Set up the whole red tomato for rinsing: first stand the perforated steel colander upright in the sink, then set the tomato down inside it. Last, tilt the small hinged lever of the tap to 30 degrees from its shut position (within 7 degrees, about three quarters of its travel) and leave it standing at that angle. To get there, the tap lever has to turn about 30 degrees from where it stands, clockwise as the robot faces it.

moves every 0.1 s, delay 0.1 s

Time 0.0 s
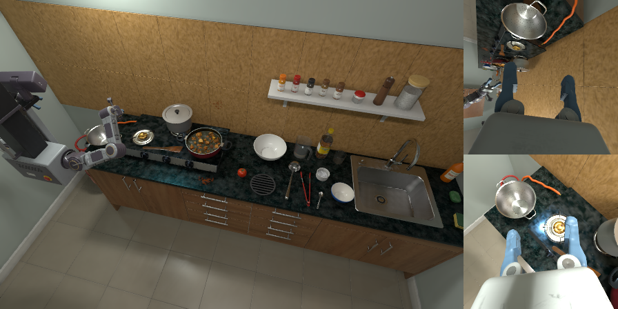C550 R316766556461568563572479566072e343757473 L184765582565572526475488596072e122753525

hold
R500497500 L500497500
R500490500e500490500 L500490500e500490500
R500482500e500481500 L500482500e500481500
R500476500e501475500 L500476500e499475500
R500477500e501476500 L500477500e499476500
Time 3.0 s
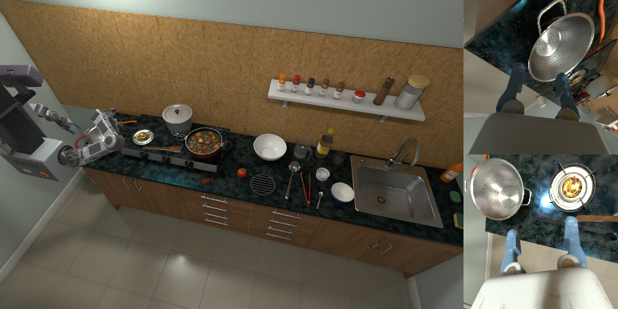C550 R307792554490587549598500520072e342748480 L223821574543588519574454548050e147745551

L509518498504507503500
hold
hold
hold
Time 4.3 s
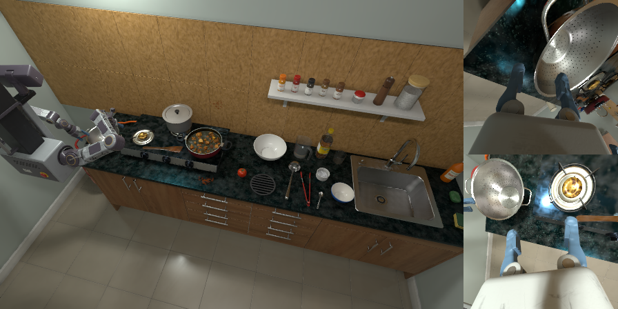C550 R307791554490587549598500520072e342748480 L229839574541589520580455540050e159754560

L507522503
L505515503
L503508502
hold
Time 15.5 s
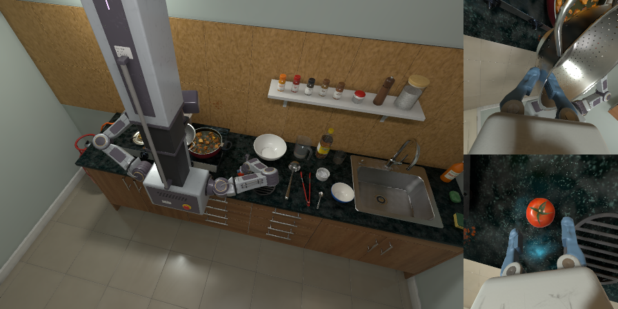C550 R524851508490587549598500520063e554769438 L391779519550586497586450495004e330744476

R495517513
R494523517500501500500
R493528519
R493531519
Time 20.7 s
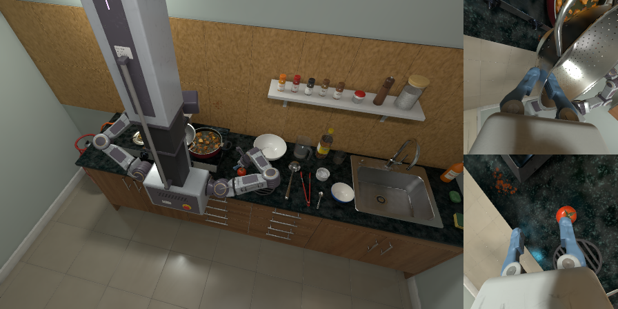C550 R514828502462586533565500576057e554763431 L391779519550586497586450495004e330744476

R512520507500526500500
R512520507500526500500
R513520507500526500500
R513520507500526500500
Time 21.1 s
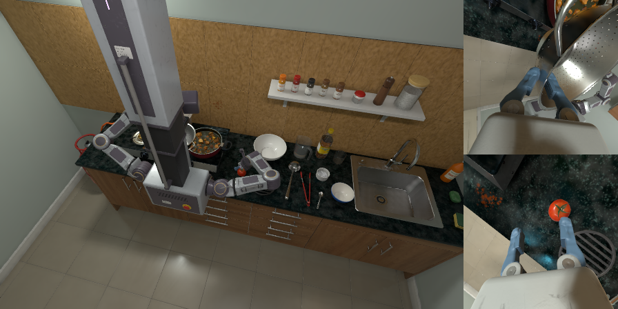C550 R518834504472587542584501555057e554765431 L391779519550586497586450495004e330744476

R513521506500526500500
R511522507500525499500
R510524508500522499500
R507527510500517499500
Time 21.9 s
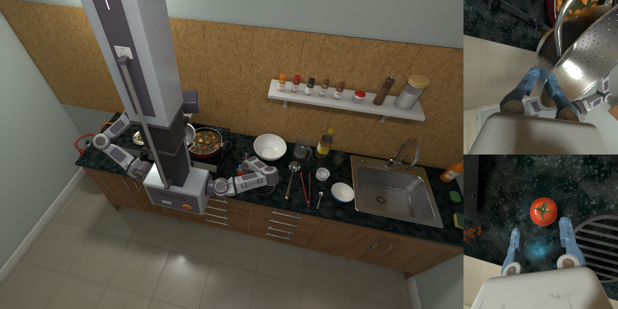C550 R522849509489587549598501521057e553768439 L391779519550586497586450495004e330744476

hold
hold
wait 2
R499503503
R499507506
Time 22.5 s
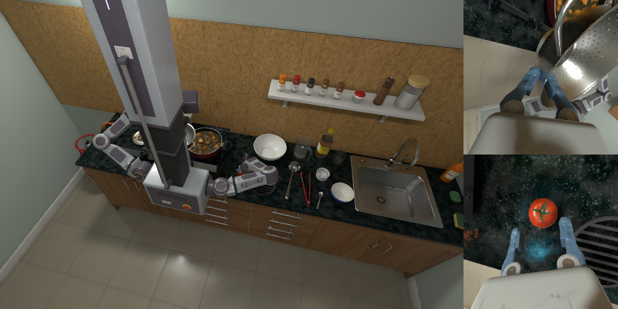C550 R522851510489586549598500521057e553769440 L391779519550586497586450495004e330744476

R498514511
R498519514
R498523516
R498524515500501499500
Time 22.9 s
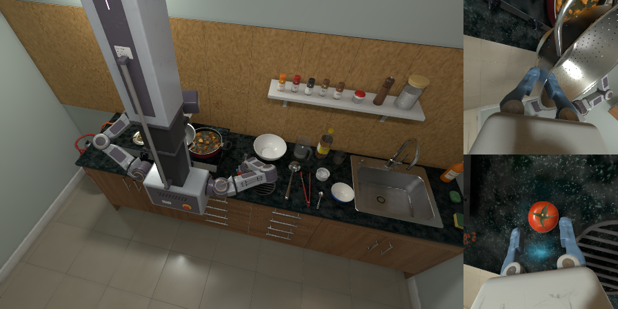C550 R522854513489587549598500521057e552770445 L391779519550586497586450495004e330744476

R498521511
R499517507
R499514503500500500500
R500512502
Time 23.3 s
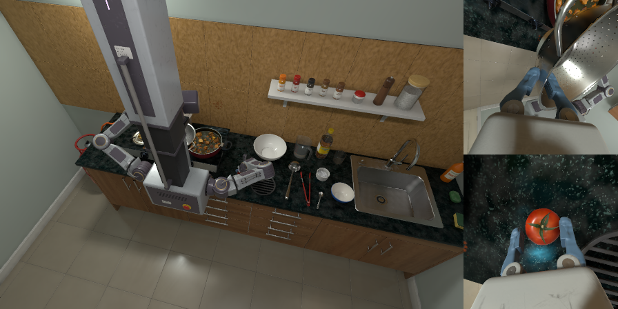C550 R521861517490587549598500520057e549772451 L391779519550586497586450495004e330744476

R500511500
R500510500
R499510499
R499508499
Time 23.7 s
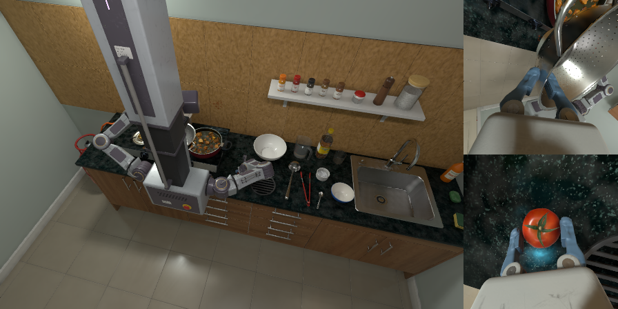C550 R521864517490587549598500520059e549774453 L391779519550586497586450495004e330744476

hold
hold
hold
hold
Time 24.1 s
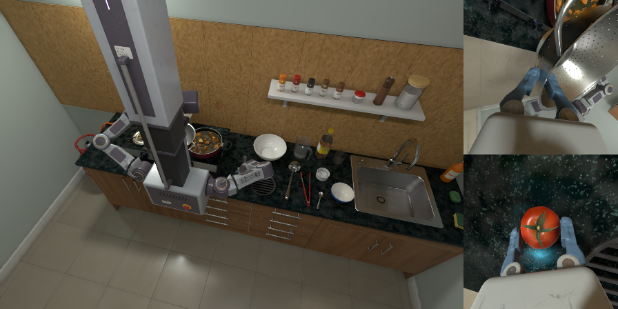C550 R521866517490587549598500520059e548775453 L391779519550586497586450495004e330744476

R500502500
R500503500
R500504500
R499505500
R499505500
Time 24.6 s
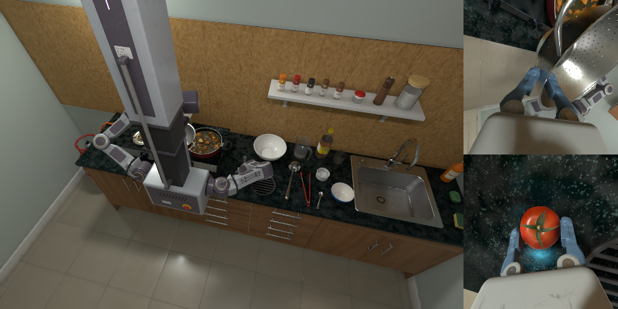C550 R521866517490587549598500520059e548775454 L391779519550586497586450495004e330744476

R499505500
hold
hold
hold
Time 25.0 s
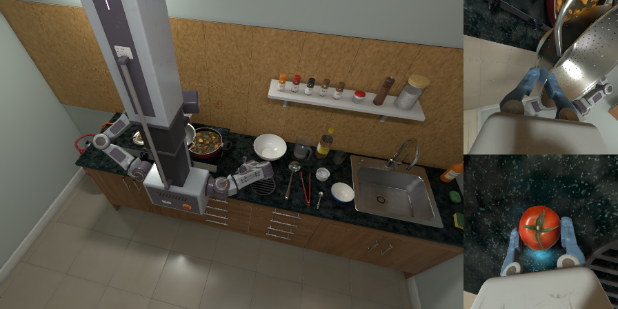C550 R521867517490587549598500520059e548776454 L391779519550586497586450495004e330744476

hold
R500500500
R500499500
R500496500
R500493500
R500490501
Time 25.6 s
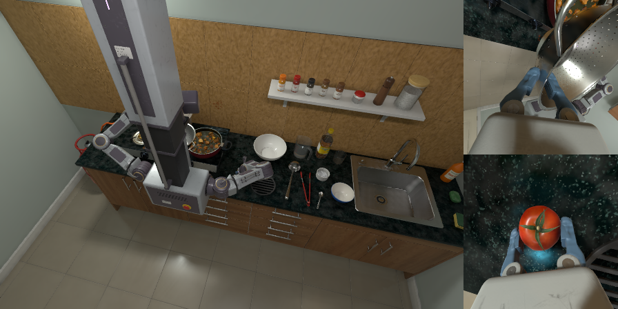C550 R521866517490587549598500520059e548775454 L391779519550586497586450495004e330744476

R500489501
R500491501
R500493500
hold
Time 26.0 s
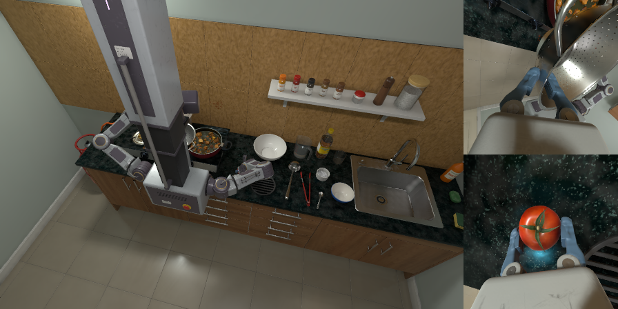C550 R521864517490587549598500520059e549774453 L391779519550586497586450495004e330744476

hold
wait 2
R500497499
R501493498
R501485495
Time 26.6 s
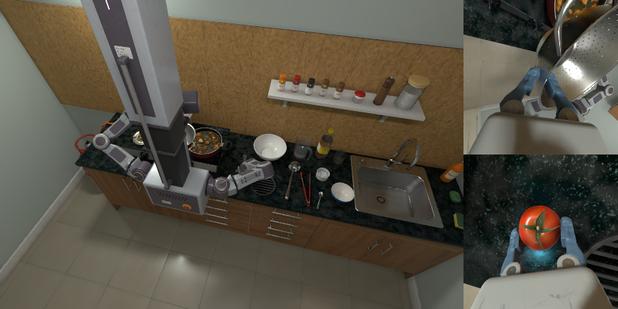C550 R521863517490587549598500520059e549773453 L391779519550586497586450495004e330744476

R502478492
R502470488
R503464485
R502460484500498500500
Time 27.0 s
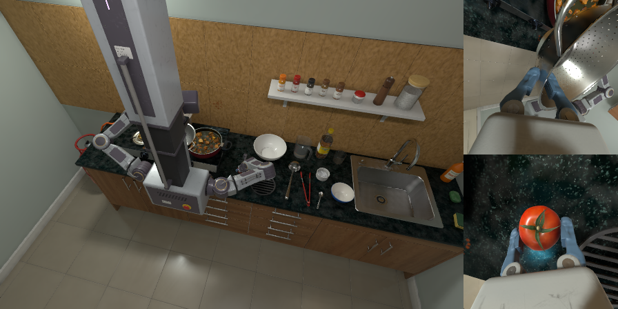C550 R522856514490587549598500520059e551769446 L391779519550586497586450495004e330744476

R501459484500495500500
R499462486500492500500
R496466487500488500500
R493471489500484500500
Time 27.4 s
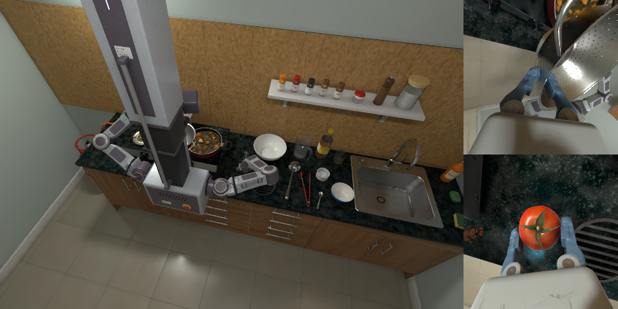C550 R522843509488587549597500525059e554766436 L391779519550586497586450495004e330744476

R491476490500481500500
R490479492499478500500
R489481492499476500500
R489482493500475500500
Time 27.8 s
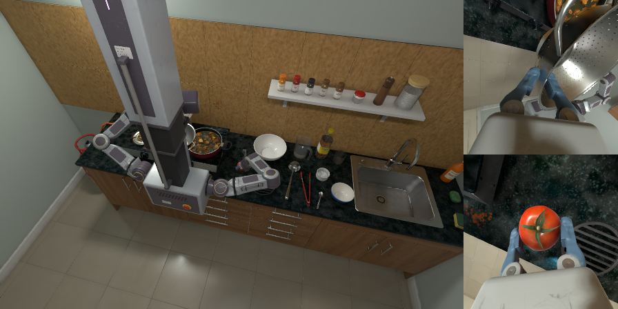C550 R519835506478587545590500544059e554765432 L391779519550586497586450495004e330744476

R488482493500475501500
R489482492500475501500
R488482492500475501500
R489482492500476500500
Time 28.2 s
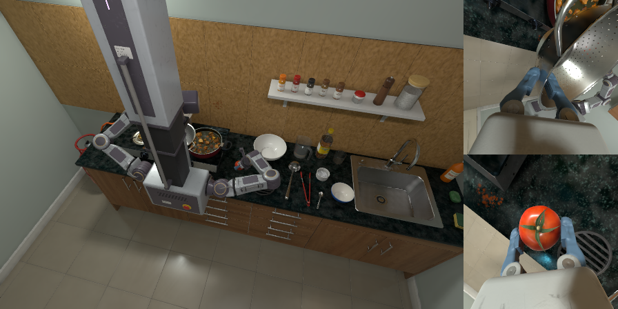C550 R516830504468587539577500564059e554763431 L391779519550586497586450495004e330744476

R489483493500477500500e499494504
R491485494500480500500
R492488495500483500500
R494491496500487500500
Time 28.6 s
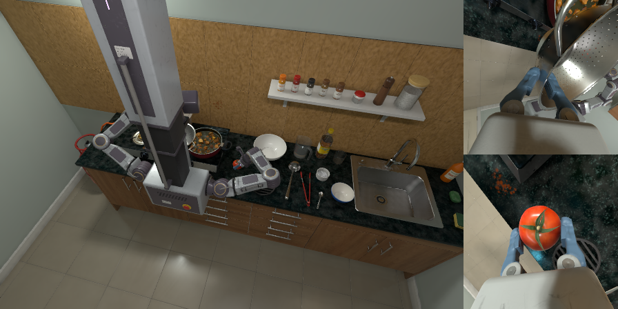C550 R512824501459587529556499583059e554761432 L391779519550586497586450495004e330744476

R496493498499491500500
R498496499
hold
hold
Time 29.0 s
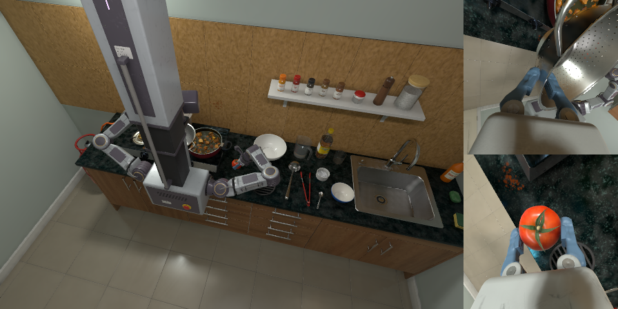C550 R511823500457587524548500588059e553760433 L391779519550586497586450495004e330744476

hold
B500498500
B500496500
B500492500
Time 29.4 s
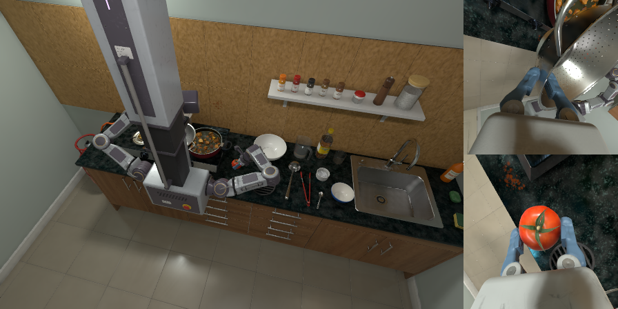C550 R512823500456587524548500588059e554760433 L391779519550586497586450495004e331744476

B500487500
B500482500
B500477500
B500473500
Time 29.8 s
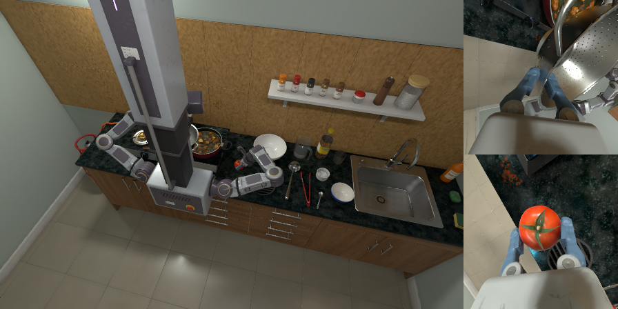C550 R517823499456587524548500588059e558760432 L397779518550586497586450495004e335744475

B500469500
B500465500
B500461499
B500457499
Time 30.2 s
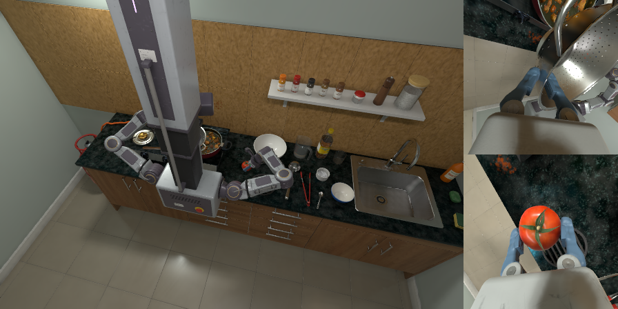C550 R532823495456587524548500588059e574760428 L412779515550586497586450495004e351744472

B500453500
B500449500
B500446500
B500443499
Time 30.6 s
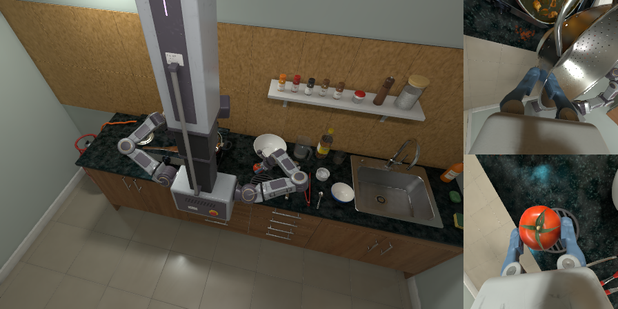C550 R549823491456587524548500588059e588760425 L429779510550586497586450495004e365744468

B500440500
B500436500
B500433500
B500431499
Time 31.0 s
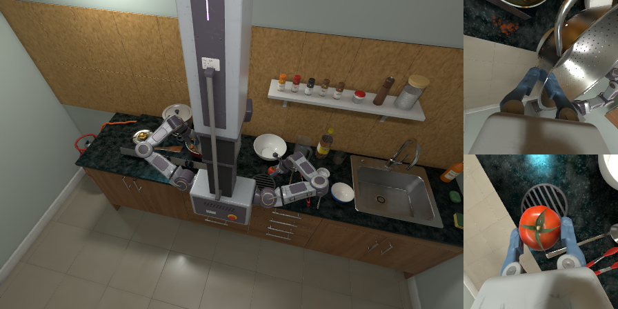C550 R577823484456587524548500588059e619760417 L457779504550586497586450495004e396744461

B500429499
B500427499
B500425500
B500424500
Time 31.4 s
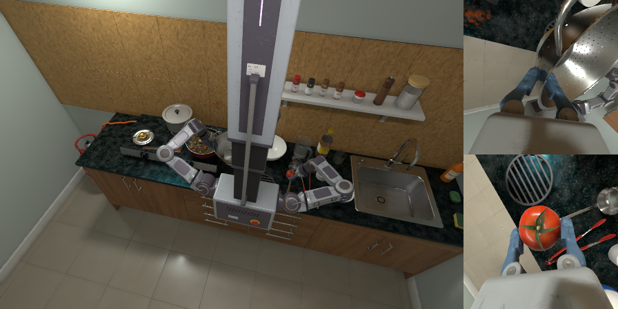C550 R603823478456587524548500588059e640760412 L482779498550586497586450494004e417744456

B500422500
B500421499
B500420499
B500420499
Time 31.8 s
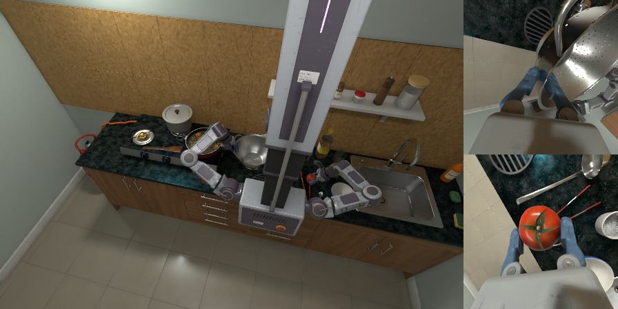C550 R638823469457587524548500588059e679760402 L518779490550586497586450494004e456744447

B500420500
B500420500
B500420500
B500420499
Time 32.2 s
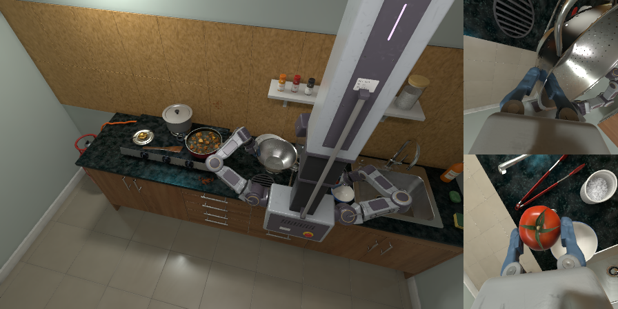C550 R670823462456587524548500588059e711760395 L550779482550586497586450494004e488744439

B500421499
B500422499
B500423500
B500425500
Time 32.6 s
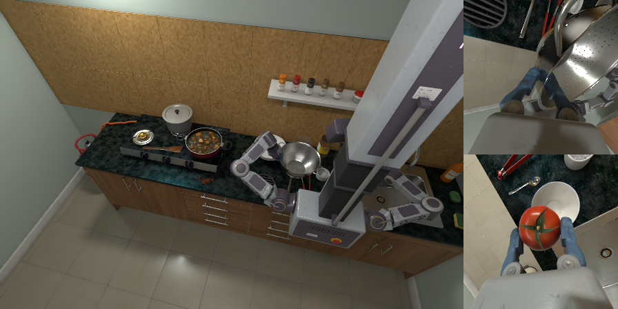C550 R701823454457587524549500587059e743760387 L581779474550586497586450494004e520744432

B500427500
B500429499
B500431499
B500434500
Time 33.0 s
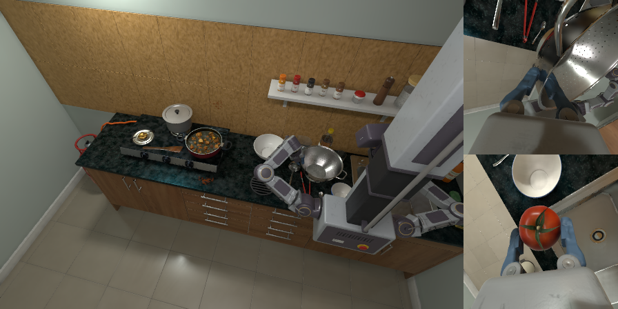C550 R730823447457587524549500587059e771760379 L610779467550586497586450494004e548744425

B500437500
B500440500
B500443499
B500446500
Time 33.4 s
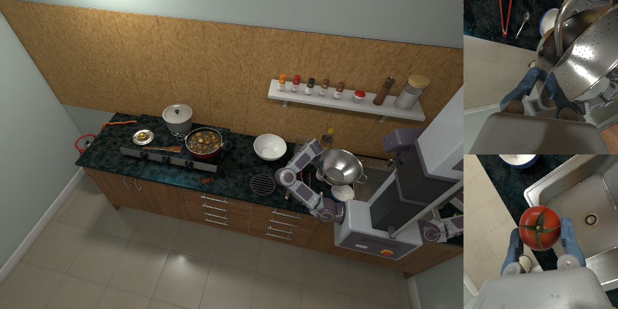C550 R754822441457587524549500587059e795760373 L634779461550586497586450494004e573744419

B500449500
B500453500
B500457499
B500461499
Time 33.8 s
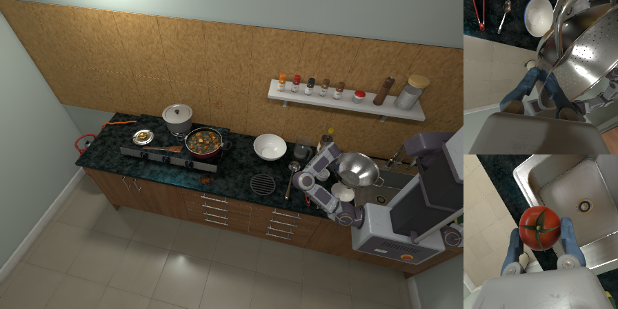C550 R772822436457587524549500587059e810760370 L651779457550586497586450494004e588744415

B500465500
B500469500
B500474500
B500478500
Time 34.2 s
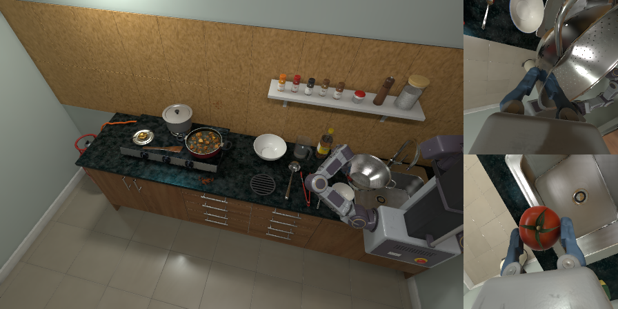C550 R786822433457587524549500587059e827760365 L666779453550586497586450494004e605744411

B500483500
B500487500
B500492500
hold
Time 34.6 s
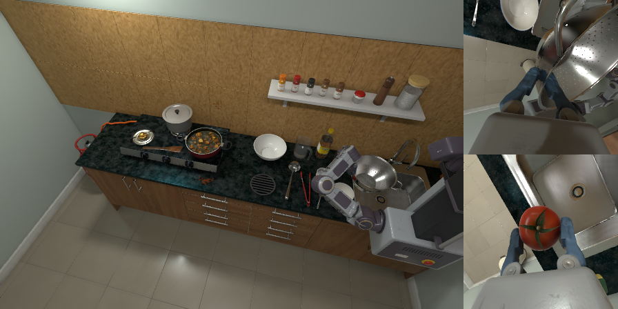C550 R792822431457587524549500587059e833760364 L672779452550586497586450494004e610744410

hold
hold
hold
hold
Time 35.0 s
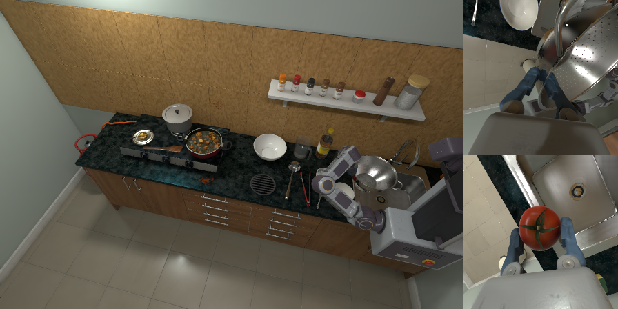C550 R792823431457587524549500587059e833760364 L672779452550586497586450494004e610744410

hold
hold
B501499500
B502499500
B504500500
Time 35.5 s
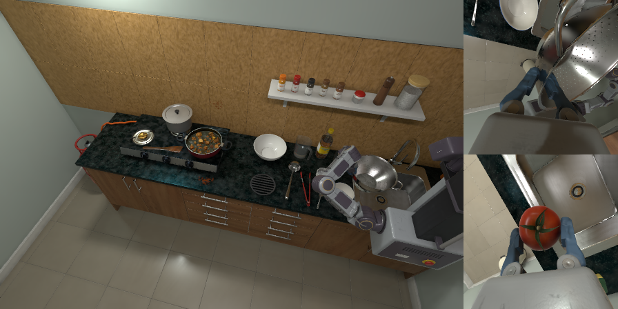C550 R792823432457587524549500587059e833760364 L672779452550586497586450494004e610744410

B506500500
B507500500
B508499501
B509499501
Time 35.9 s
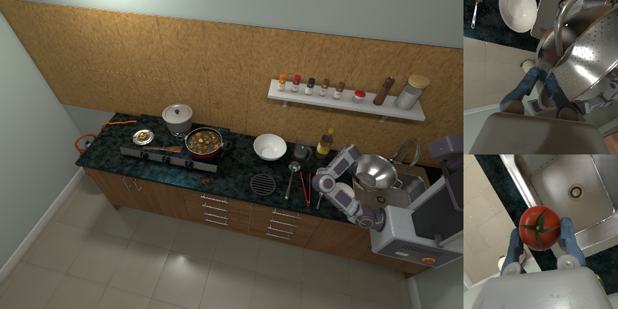C550 R793823434457587524549500587059e834760367 L673779455550586497586450494004e611744413

B511499500
B511499500
B511499500
B510499501
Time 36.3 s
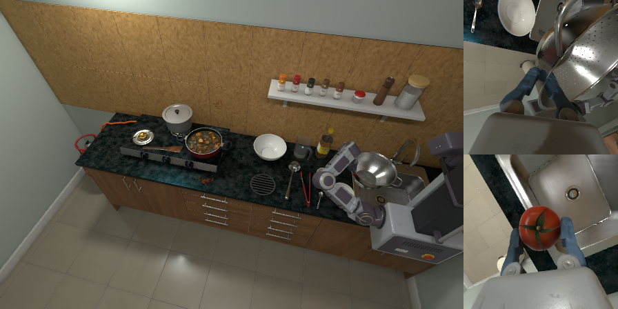C550 R794822438457587524549500587059e835760370 L674779459550586497586450494004e612744416

R500500500 B510500501
B510500500
B509499500
B507499500
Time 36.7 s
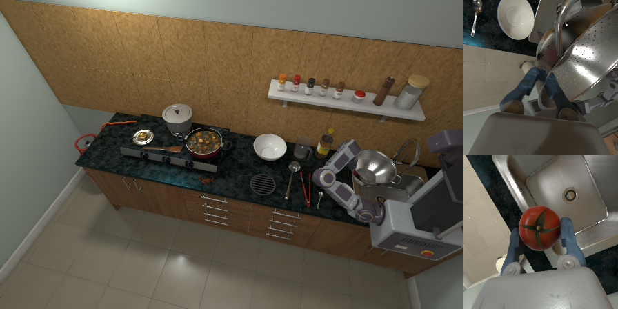C550 R795823442457587524549500587059e836760374 L675779463550586497586450494004e613744420

B506499501
B504500500
B503500500
hold
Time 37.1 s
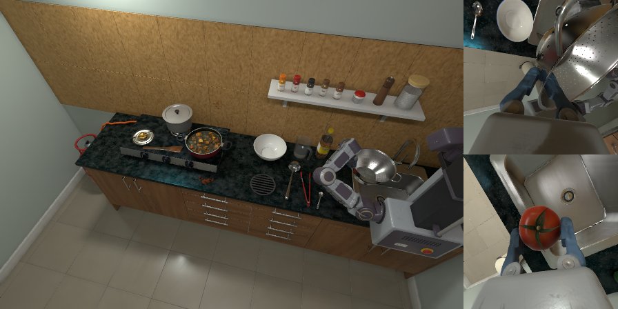C550 R796823444457587524549500587059e837760377 L676779465550586497586450494004e614744422

hold
B502500500
B505500500
B507500500
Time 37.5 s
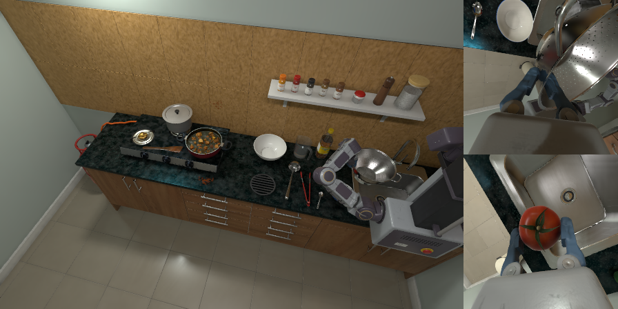C550 R796823445457587524549500587059e837760378 L676779465550586497586450494004e614744423

B508499500
B508499501
B509499501
B510499501
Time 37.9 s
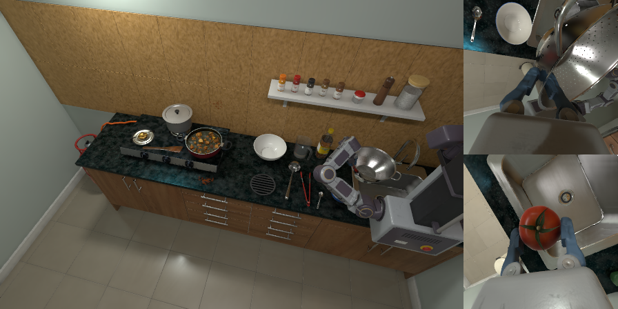C550 R797823448457587524548500588059e838760380 L677779468550586497586450494004e615744425

B511499500
B511499500
B511500500
B510500500
